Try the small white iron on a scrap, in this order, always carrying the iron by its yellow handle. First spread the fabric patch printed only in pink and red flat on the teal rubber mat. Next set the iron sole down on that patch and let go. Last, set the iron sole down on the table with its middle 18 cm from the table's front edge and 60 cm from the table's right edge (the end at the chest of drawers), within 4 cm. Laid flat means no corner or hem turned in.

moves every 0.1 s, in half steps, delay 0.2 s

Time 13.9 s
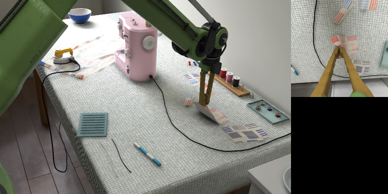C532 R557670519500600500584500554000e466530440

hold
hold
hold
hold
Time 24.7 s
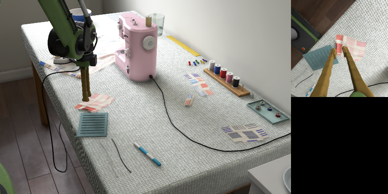C532 R445676532500600500515500599021e416510448

R495520494500534500500
R493520494500532500500
R494522496500522500500
R497524497500512500500
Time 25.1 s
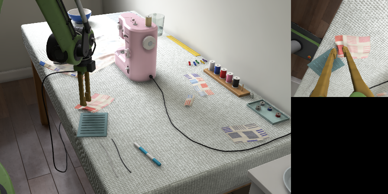C532 R444680531500600500537500593021e416512450

R497524499
R498524501
hold
hold
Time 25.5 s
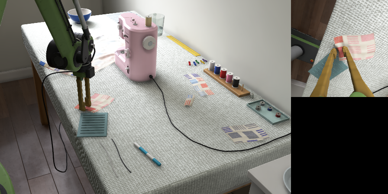C532 R444686531500600500544500590021e417515454

R498504501
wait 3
R498502501500500500479
hold
hold
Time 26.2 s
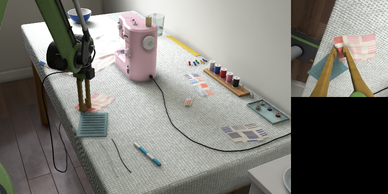C532 R444686531500600500544500590021e418516455

hold
hold
hold
hold
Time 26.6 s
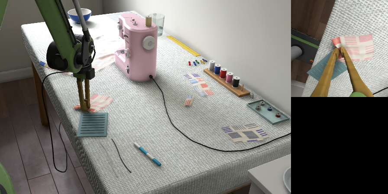C532 R444687531500600501544499590002e418516455

R499502498
R499492498
R498474501
R498454501500492500500
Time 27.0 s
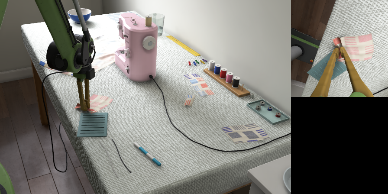C532 R444686531500600500544500590001e418516455

R498442501500478500500
R499440503500470500500
R498444505500468500500
R497458503500474500500
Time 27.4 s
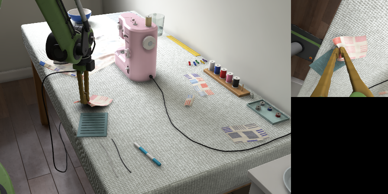C532 R444677531500600500535500594001e416511449

R498478501
hold
hold
hold
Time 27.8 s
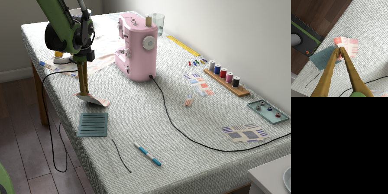C532 R444670532500600500521500598001e414507444

hold
hold
hold
hold
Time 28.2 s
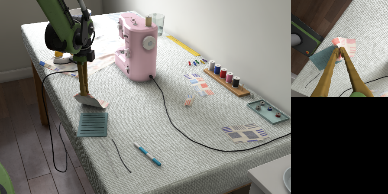C532 R444670532500600500521500598001e414507444

hold
hold
hold
hold
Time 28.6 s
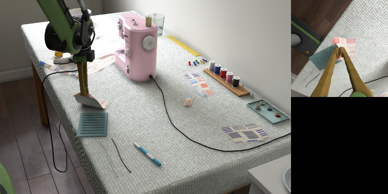C532 R444670532500600500521500598001e414507444

hold
hold
hold
hold
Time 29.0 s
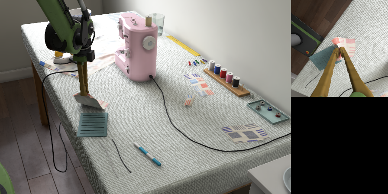C532 R444670532500600500521500598001e414507444

hold
hold
hold
hold
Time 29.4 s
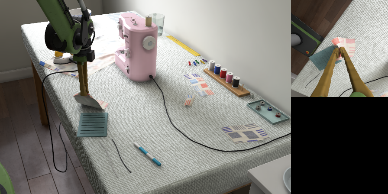C532 R444670532500600500521500598001e414507444

hold
hold
hold
hold
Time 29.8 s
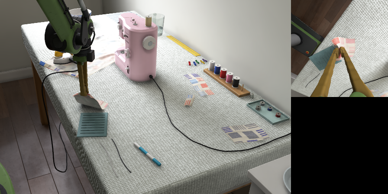C532 R444670532500600500521500598001e414507444

hold
hold
hold
hold
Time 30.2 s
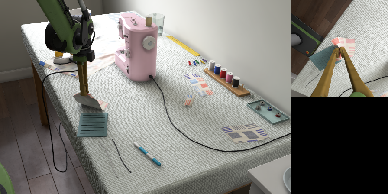C532 R444670532500600500521500598001e414507444

hold
hold
hold
hold
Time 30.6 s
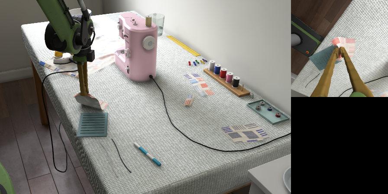C532 R444670532500600500521500598001e414507444

R498498496499498498500
R502498481496488500500
R506498464494476501500
R511498456491470500500
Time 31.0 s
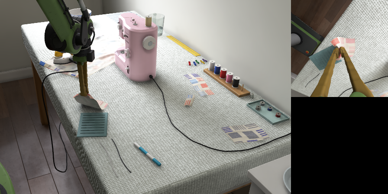C532 R444670531500600499519501598001e414507443

R511498451489468501500
R512500449489468501500
R512500449489470501500
R510500449488474499500
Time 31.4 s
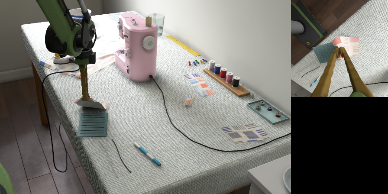C532 R447670522500600493497507600001e415506441

R512502449486480498500
R514506439480488496500
R515512436478496495500
R512518444483500497500
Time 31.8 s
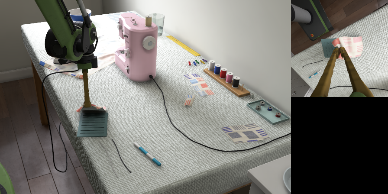C532 R450671511503599484481516597001e416505439

R508524455
R508530464
R507532468
R505530472
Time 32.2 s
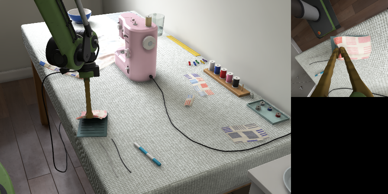C532 R453676500505597476480525595001e418506441

R503524477
R501514488
hold
hold
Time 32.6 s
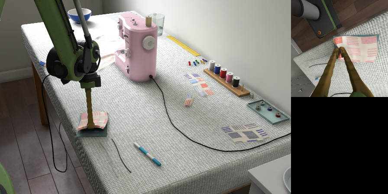C532 R454682494505597475480525595001e421509444

hold
hold
hold
hold
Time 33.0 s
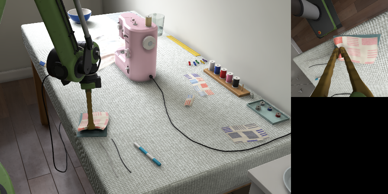C532 R454682494505597475480525595001e422509445

hold
hold
hold
hold
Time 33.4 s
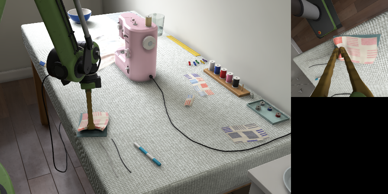C532 R454682494505597475480525595001e422509445

hold
hold
hold
hold
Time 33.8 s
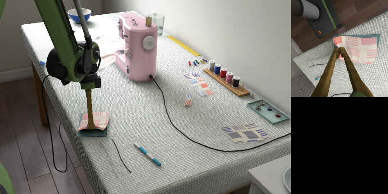C532 R454682494505597475480525595001e421509445

hold
hold
hold
hold
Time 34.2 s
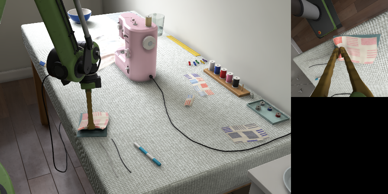C532 R454682494505597475480525595001e421509445

hold
hold
hold
hold
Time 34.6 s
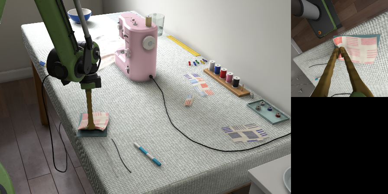C532 R454682494505597475480525595001e421509445

hold
hold
hold
hold
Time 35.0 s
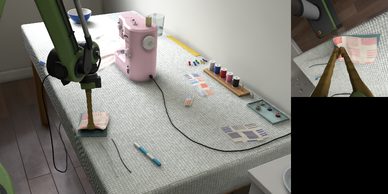C532 R454682494505597475480525595001e421509445

hold
hold
hold
hold
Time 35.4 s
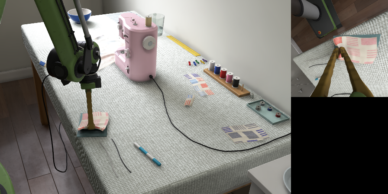C532 R454682494505597475480525595001e422509445

hold
hold
hold
hold
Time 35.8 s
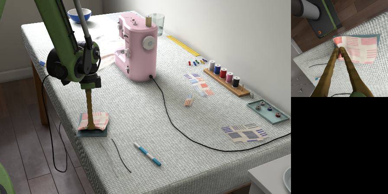C532 R454682494505597475480525595001e421509445

hold
R497502499
R497506499500500500515
R499506498
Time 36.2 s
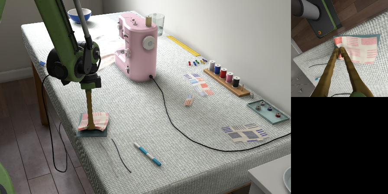C532 R454682494505597475480525595001e421509445

R500502496
R499496494
R498494495
R498492496
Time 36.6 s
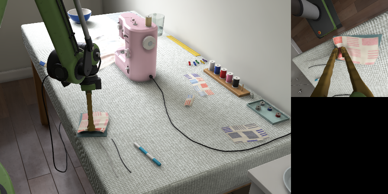C532 R455683493505597475480525595015e422510445

R499490498
R498476501514500502500
R497464503528500505500
R498454501534500507500
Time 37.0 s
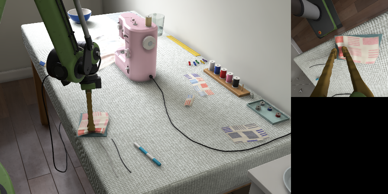C532 R455682493505597476480524595017e422509444

R497458503533500505500
R496472502521500503500
R497490499509500500500
R499500503
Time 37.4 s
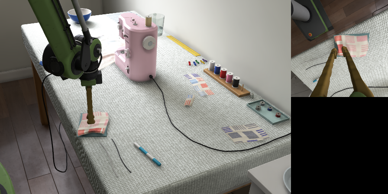C532 R454673494500600498480502598017e419500430

hold
hold
hold
R499498498500536500531
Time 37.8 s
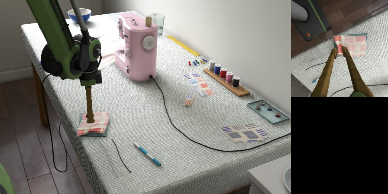C532 R454673494500600500480500598017e419499428

R499498498500574500500
R497498499500590500500
R497498499500588500500
R498498501500588500500
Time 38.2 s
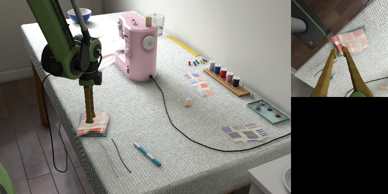C532 R455673494500600500514500599022e419499428

R498498501500590500500
R498498501500590500500
R497498499500588500500
R497498499500590500500
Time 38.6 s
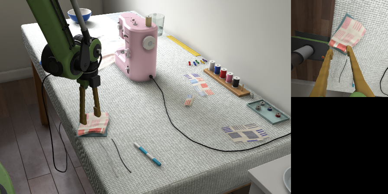C532 R454673494500600500572500570048e419499428

R497502499500584500500
R498520496500552500500
R499538494500520500500
R498546495
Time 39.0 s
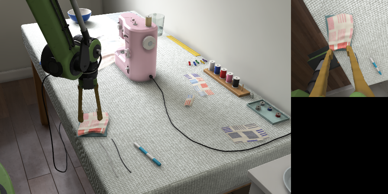C532 R454674494500600501599500516048e419499428

R498542495
R498534496
R499526498498500501506
R497514499
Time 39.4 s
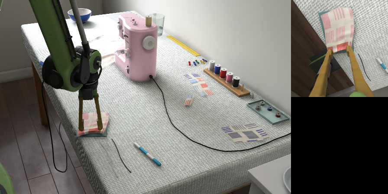C532 R454683493500600501599500512048e423504436

hold
hold
R498504501500500500507
hold
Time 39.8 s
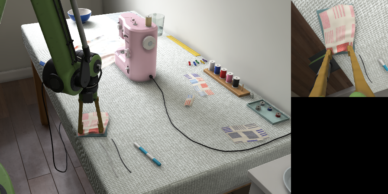C532 R454685492500600500599500512053e425506439

R498506501
hold
R500506500500500500507
hold
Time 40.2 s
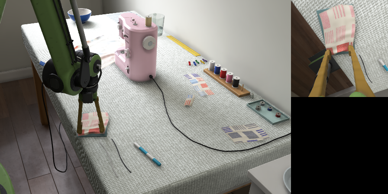C532 R454685492500600500599500512060e425506439

hold
hold
R498504501499500503507
R498506501
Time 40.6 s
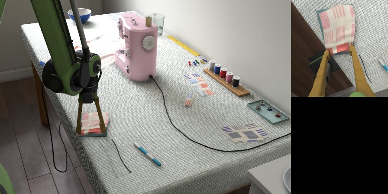C532 R454686492501600500599499512068e425507439

hold
hold
hold
hold
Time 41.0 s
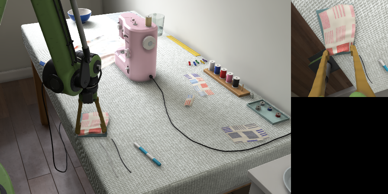C532 R454686493501600500599499512074e425507439

R498500501
R497484499
R497464499
R497452499
